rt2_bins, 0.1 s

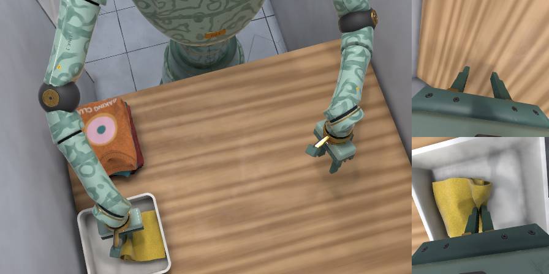R 600 -381 39, 26 -7 -96, -1 -100 7, 8. L 558 200 129, 34 -5 -94, -93 -18 -33, 49. Base. Camera 703 -166 1302, -24 6 -97, 26 96 -1

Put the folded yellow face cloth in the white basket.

0 129 128 128 128 128 128 244 128 128 128 128 128 128 142 128 128 128
